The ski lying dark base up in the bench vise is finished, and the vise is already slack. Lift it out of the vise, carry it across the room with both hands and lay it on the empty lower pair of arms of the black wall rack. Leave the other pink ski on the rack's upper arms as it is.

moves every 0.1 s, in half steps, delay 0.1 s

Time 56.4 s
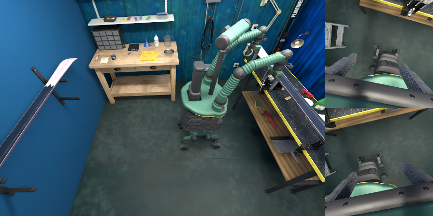C550 R712722491500600500502500400110e643689488 L712720587500600500502500400110e644690586

hold
hold
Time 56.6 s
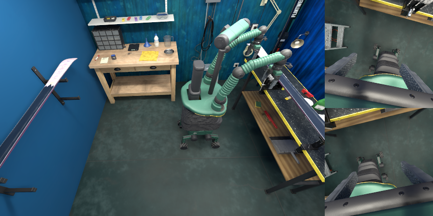C550 R711722491500600500501500400110e642689489 L712720587500600500501500400110e645690588

hold
hold
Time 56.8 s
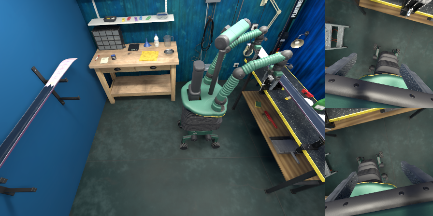C550 R712722489500600500501500400110e642689489 L713720585500600500501500400110e645690588

hold
R504500502500504496500 L502502504500496496500
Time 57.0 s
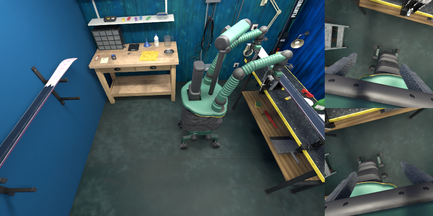C550 R712722490500600500501500400110e642689489 L713720586500600500501500400110e645690588

R510506497501508490497 L510506503499492490497
R520512493501516482500 L520512505497486480500
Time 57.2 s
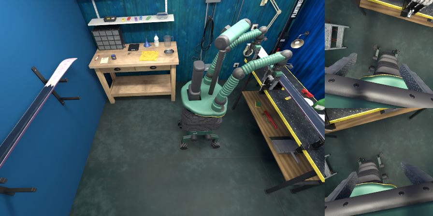C550 R713722490502600500499500400110e642689489 L713721586502600500503500400110e644690588

R528518493503522474500 L528516507497480474500
R532520492502524470497 L530520508494476470497
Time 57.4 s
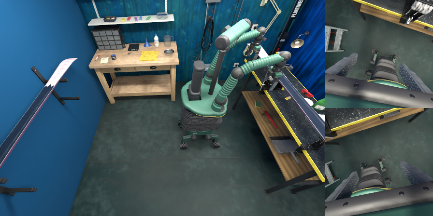C550 R715724489509600500492501400107e639689490 L716723587509600499509498400107e641689588

R536520492502526470495 L533522510494474470495
R536518492504526470500 L535520512494472470500
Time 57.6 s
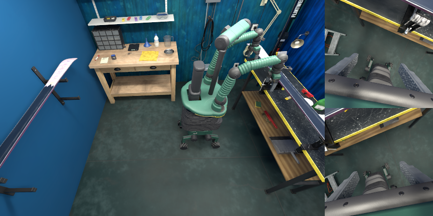C550 R719727488520598500484503401102e634688490 L720725588520598499518495402102e635688588

R536518492506526470500 L535518512492474470500
R534518492508528470500 L533518512490474470500
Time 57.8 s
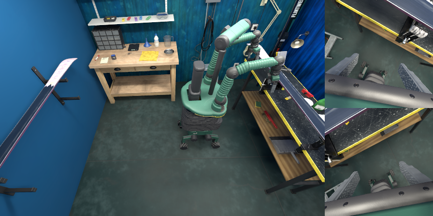C550 R723729487530595499475507404102e629688490 L724728589530595499527491404102e630688589

R532518492511528471496 L533518512490474470496
R532516492511526471500 L531518510490474470500
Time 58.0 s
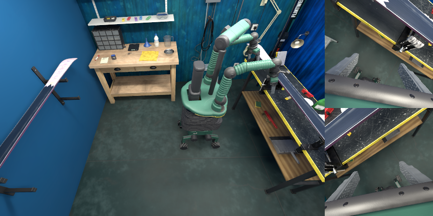C550 R727732487540592499466514407098e625688491 L727730590540592499534484407098e626688589

R534516490511526471497 L530518508489474473497
R532516492512526471500 L531516510487474473500
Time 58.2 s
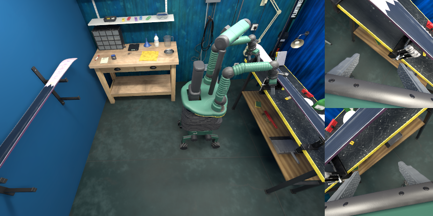C550 R730734486548588498459521411095e621688491 L731733591549587500541477412095e622688588

R530516492514524471500 L531516510485474473500
R530514492516524471500 L529514511485476473500
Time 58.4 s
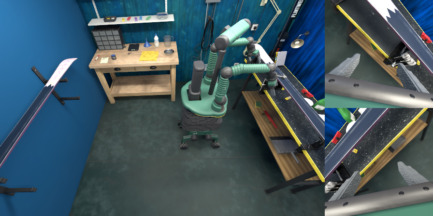C550 R734736485557582498453530417095e619688491 L735735592557582501547468418095e619688588

R530514492516524471496 L529514511485478473496
R528514493519522473500 L529514511482478471500
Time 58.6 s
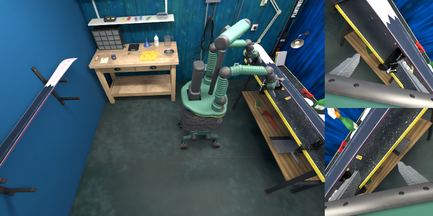C550 R738738484565576497449540423091e616688492 L738737594565576501550459424091e616688588

R528514493519520473500 L529516511480478471500
R528514493521520473500 L527516511479480473500
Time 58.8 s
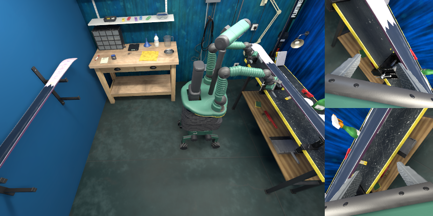C550 R741740483571570497448550431091e614688492 L741739595572569502551449431091e614688588

R530514494523518473496 L526514509479482473496
R530514494523516473500 L528514509479482473500
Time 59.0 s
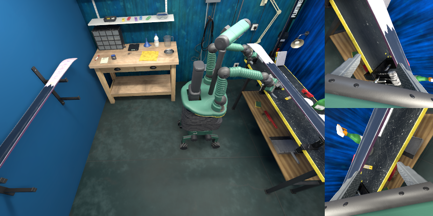C550 R744741483578563497449560439087e614688493 L744741596578562502550439439087e614688588

R528514495523514473500 L528514509479484473500
R524510495521512475500 L524512509479488475500
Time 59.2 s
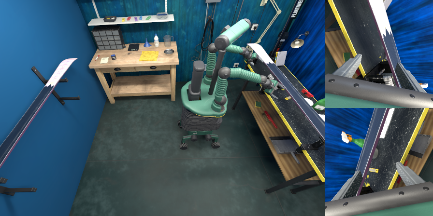C550 R748743482583555497452570447087e614688492 L748742597584554503548429448087e614688588

R522508493519512477500 L521510509481490477500
R520510493519510479495 L519510509481490479495
